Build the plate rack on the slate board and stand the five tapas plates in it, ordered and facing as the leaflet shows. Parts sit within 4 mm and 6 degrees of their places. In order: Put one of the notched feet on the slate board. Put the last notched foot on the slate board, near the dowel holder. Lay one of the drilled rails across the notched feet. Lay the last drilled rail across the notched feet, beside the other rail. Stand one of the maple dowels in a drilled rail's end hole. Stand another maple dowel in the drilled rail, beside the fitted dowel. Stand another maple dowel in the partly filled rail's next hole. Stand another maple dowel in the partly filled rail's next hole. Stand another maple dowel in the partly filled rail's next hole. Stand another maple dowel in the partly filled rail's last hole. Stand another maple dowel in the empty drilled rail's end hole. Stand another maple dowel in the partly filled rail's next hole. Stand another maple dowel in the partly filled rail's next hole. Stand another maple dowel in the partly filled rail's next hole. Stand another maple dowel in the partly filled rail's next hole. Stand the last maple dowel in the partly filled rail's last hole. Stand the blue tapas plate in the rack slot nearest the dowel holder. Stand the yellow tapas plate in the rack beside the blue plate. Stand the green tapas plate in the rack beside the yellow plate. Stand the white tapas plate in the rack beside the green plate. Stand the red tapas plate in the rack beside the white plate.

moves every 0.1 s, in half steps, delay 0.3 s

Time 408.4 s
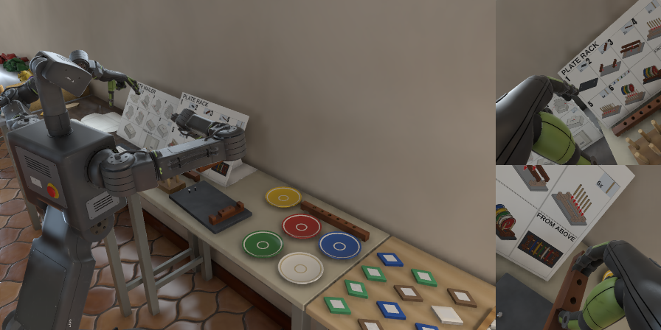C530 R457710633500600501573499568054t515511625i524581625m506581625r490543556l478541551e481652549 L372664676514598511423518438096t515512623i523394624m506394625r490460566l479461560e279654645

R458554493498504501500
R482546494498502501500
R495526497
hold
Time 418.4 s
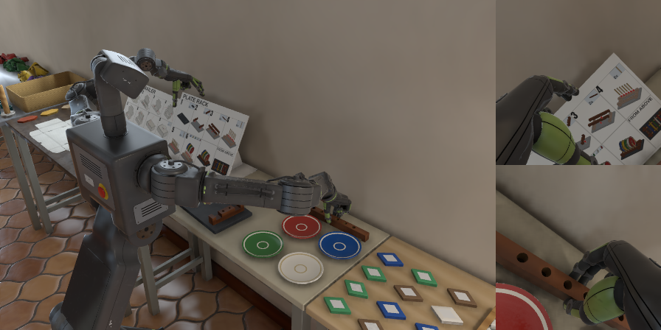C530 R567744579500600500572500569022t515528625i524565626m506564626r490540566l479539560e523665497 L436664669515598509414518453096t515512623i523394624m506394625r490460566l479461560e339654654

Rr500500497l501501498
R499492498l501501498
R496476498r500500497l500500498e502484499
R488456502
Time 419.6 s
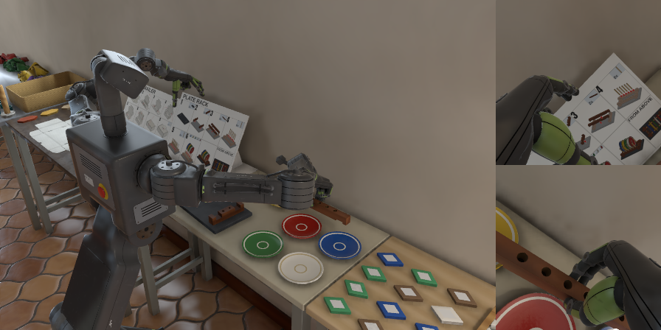C530 R549729586501600500573499568019t515529624i524563625m506563625r490541558l479540552e524659495 L436664669515598509414518453096t515512623i523394624m506394625r490460566l479461560e339654654

R400472533500502500500
R399474531r500501499
R399476534498502501500
R399478534
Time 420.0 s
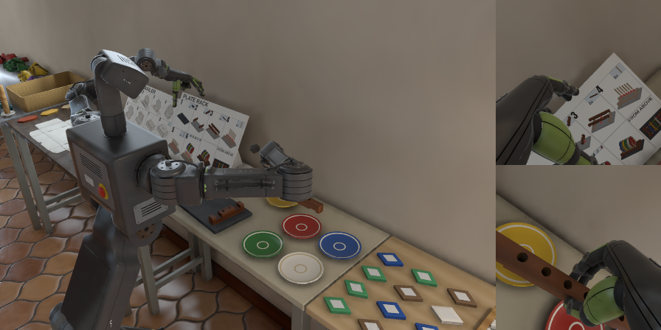C530 R528723594500600501574499567019t515529624i524563625m507563625r490542557l478542551e524657503 L436664669515598508414518453096t515512623i523394624m506394625r490460566l479461560e339654654

R399482534500502500500
R399484534500502500500
R397488533500502500500
R397490533500502500500
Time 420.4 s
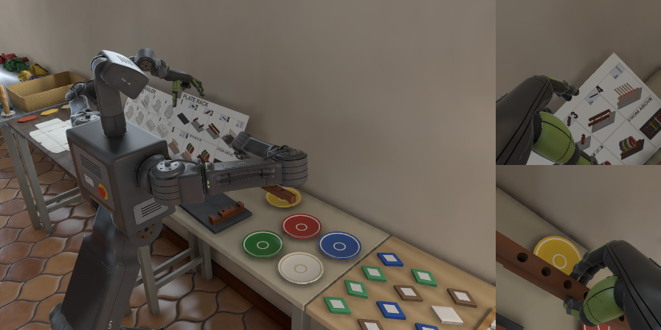C530 R506718603500600500575500566019t515529624i524563625m507563625r490542556l478542551e522655518 L436664669515598509414518453096t515512623i523394624m506394625r490460566l479461560e339654654

R399492534
R399494534500502500500
R400498533
R405504532500502500500
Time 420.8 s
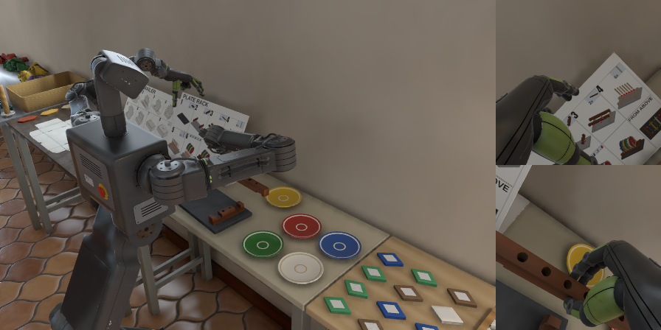C530 R483715611500600500577500564019t515529624i524563625m507563625r490542556l478542551e515655538 L436664669515598508414518453096t515512623i523394624m506394625r490460566l479461560e339654654

R428520523
R456532513
R481524502
R496508498501500502500
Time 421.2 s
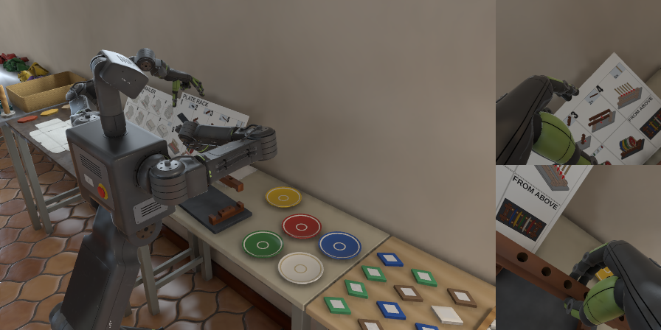C530 R462715619500600500577500563019t515529624i524563625m507563625r490542556l478542551e502656556 L436664669515598508414518453096t515512623i523394624m506394625r490460566l479461560e339654655

hold
hold
hold
hold
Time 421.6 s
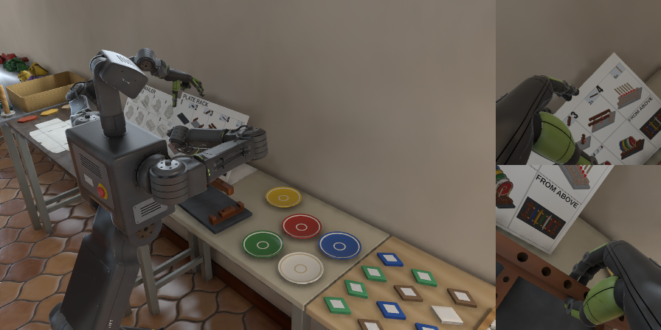C530 R455720621500600500578500563019t516529624i524563625m507563625r490542556l478542551e498659561 L436664669515598509414518453096t515512623i523394624m506394625r490460566l479461560e339654655

hold
R502496496
hold
hold
